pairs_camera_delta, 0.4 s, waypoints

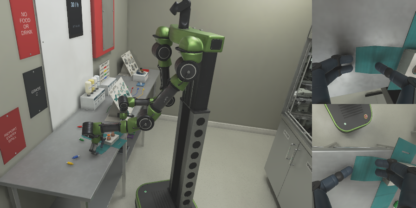R -260 203 1722, -7 99 7, 3 8 -100, 45, tips 0 -32 129, 12 31 130, -12 30 130. L -381 312 1481, -4 87 50, 37 -45 81, 45, tips 0 32 129, 12 -30 131, -12 -30 131. Base. Camera 1780, 7 -91 -41

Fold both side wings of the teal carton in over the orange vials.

R: position x=-3 y=+8 z=-1 rotation rx=+0.5 ry=+0.1 rz=-0.1 grip=+1 thumb thumb_x=+0 thumb_y=+0 thumb_z=+0 index index_x=+0 index_y=+0 index_z=+0 middle middle_x=+0 middle_y=+0 middle_z=+0 | L: position x=+1 y=+4 z=+7 rotation rx=+0.5 ry=-0.3 rz=-0.3 grip=+1 thumb thumb_x=+0 thumb_y=+0 thumb_z=+0 index index_x=+0 index_y=+0 index_z=+0 middle middle_x=+0 middle_y=+0 middle_z=+0 | base forward=+0 left=+0 turn_left=+0.0
